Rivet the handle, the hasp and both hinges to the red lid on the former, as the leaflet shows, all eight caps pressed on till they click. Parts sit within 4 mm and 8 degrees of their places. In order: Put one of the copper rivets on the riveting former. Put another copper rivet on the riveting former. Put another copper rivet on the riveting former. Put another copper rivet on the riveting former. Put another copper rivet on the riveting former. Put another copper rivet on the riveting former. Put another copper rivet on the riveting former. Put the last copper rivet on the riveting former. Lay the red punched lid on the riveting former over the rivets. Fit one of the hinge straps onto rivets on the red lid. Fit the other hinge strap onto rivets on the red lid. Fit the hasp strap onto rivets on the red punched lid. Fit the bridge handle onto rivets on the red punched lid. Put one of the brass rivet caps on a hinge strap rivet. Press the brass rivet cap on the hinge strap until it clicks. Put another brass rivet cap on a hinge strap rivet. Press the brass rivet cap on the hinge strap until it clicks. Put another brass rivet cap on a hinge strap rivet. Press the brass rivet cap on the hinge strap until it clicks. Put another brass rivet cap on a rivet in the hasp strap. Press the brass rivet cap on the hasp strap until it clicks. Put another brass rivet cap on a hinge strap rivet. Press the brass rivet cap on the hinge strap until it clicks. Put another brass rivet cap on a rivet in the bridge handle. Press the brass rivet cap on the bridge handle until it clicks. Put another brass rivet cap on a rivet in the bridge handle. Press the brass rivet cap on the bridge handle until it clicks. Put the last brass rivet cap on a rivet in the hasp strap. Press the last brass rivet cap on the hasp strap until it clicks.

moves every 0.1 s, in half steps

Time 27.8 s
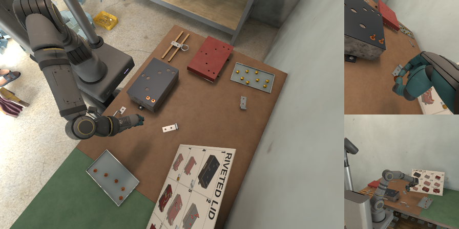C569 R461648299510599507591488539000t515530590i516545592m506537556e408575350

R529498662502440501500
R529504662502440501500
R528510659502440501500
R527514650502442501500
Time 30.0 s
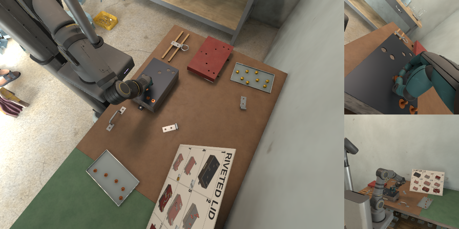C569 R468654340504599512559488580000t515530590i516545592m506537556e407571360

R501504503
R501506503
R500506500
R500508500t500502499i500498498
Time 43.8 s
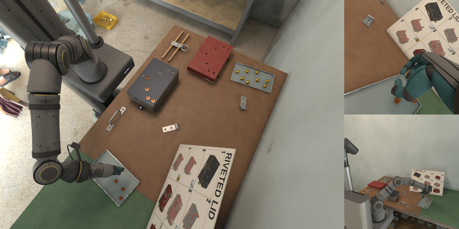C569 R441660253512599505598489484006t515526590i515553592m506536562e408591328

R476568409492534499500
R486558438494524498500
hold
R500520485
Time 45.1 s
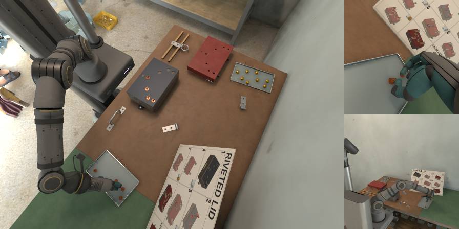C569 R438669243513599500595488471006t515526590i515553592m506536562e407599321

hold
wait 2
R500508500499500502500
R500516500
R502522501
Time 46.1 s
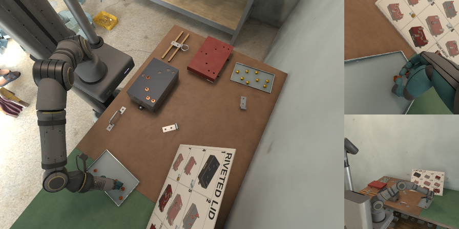C569 R439672243512599500595488471002t515528590i516549592m506536562e407600320

Rt500502500i500495500
Rt500503501i500495500
Rt500499500i500499499
Rt500501498i500498497m500500498
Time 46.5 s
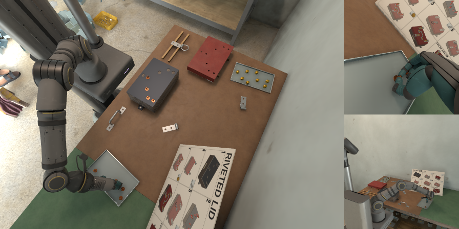C569 R439673243512599500595488471000t515530591i516546592m506536562e407600320

Rt500502498i500498498m500500497
Rt500504499i500497499
Rt500503499m500500497
R501496503m500500497
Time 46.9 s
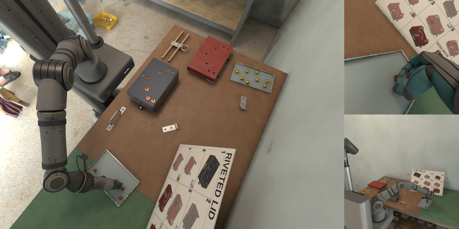C569 R439673243512599500595488471000t515530590i516545592m506537559e407600320

R502476505500498500500
R507454516500496500500m500500498
R518440546500484500500
R531438581500472500500
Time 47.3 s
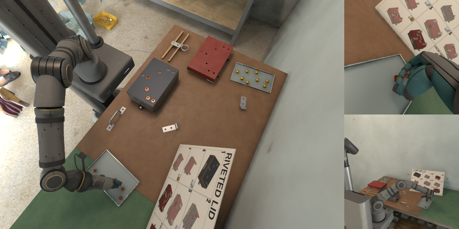C569 R439668245512599500596488473000t515530590i516545592m506537556e407597322

R542442611500462500500e516430562
R549446627500456500500
R552448635500454500500
R553450637500452500500
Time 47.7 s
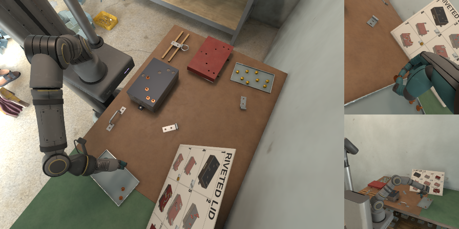C569 R445660262512599502599488493000t515530590i516545592m506537556e409587332

R553452639502452501500
R552454641502450501500
R554458642502450501500
R554462642502450501500
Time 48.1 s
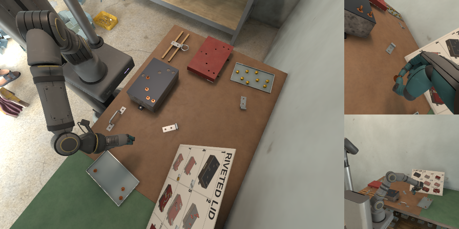C569 R453653283511599504598488517000t515530590i516545592m506537556e409578343

R554466642502450501500
R555472644502450501500
R555478644502450501500
R555482644502450501500
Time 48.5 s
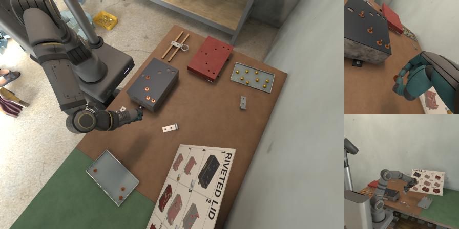C569 R461649304510599507591488541000t515530590i516545592m506537556e407573353

R555488644502450501500
R555494644502450501500
R555500644502450501500
R555504644502450501500
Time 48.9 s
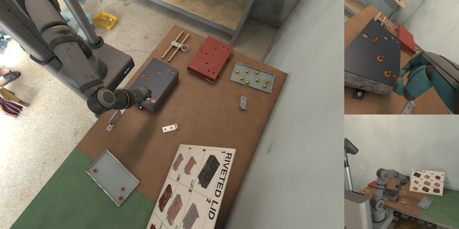C569 R468647326507599509577489562000t515530590i516545592m506537556e406571360

R555506644501450498500
R553508643501452498500
R554508642501452498500
R551510634502454501500
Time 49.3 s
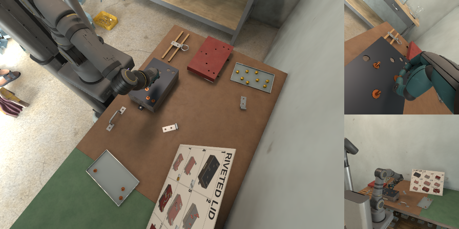C569 R476648347505599511559488580000t515530590i516545592m506537556e407570364

R539522608502464501500
R528534576502474501500
R515534543
R508526518
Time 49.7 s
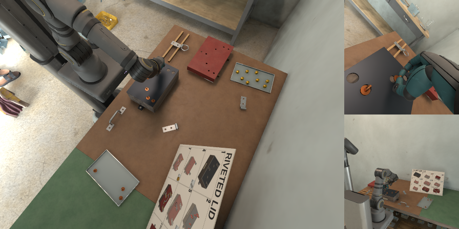C569 R481652361502599512546488588000t515530590i516545592m506537556e411571364

hold
R500508500
hold
hold
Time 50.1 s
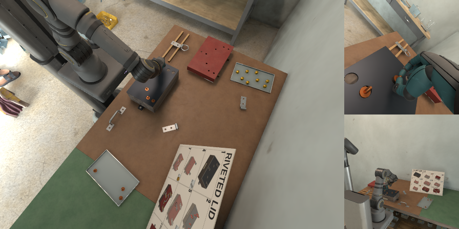C569 R481654362502599512544488589000t515530590i516545592m506537556e412572363

hold
hold
hold
hold
R499498497
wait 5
R500502500
hold
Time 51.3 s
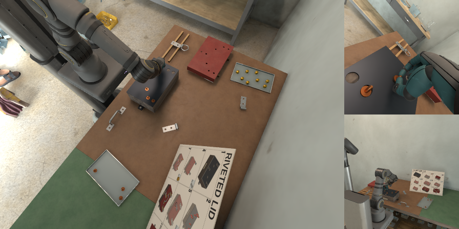C569 R481654362502599512544488589000t515530590i516545592m506537556e412572363

R500506500
R501506498
R501508498
Rt500501500i500499500
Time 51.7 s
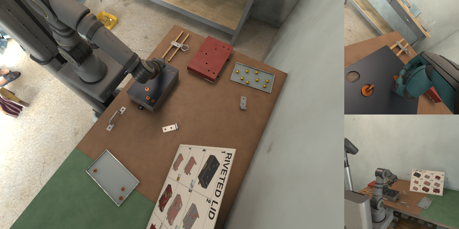C569 R481655362502599512544488589000t515530590i516545592m506537556e412572363

R501504498t500499500i500501500
Rt500498500i500501500
Rt500497500i500502500
Rt500497500i500503500
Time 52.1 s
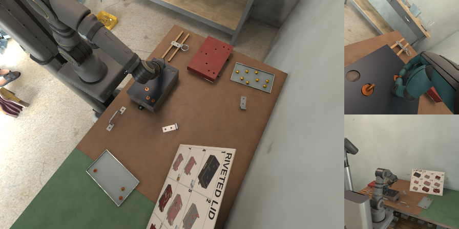C569 R481656362502599512544488589001t514528590i516547592m506537556e412572363

Rt500496500i499505500m500500501
R500500500t500498500i499505499m500500503
Rm500500504
Ri500502500m500500504
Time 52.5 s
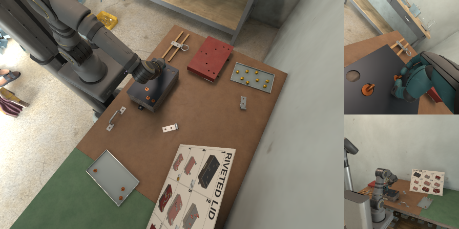C569 R481656362502599512544488589006t514526590i515552591m506536560e412572363

hold
R497486497m499500502
R492464493501500503500
R473450481506500511500
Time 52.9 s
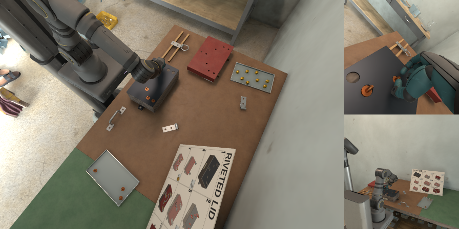C569 R481653362502599512545488589006t514526590i515553592m505536562e412572363

R447450464514500525500
R432472454517500533500
R434500455517500533500
R451518466513498527500
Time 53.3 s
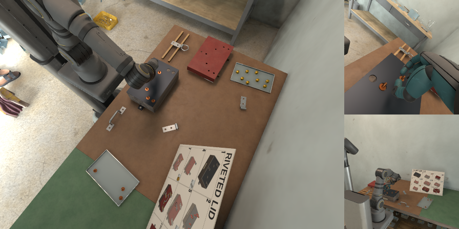C569 R472649356488597520546488588007t514526590i515553592m505536562e411572362

R471520480
hold
hold
hold
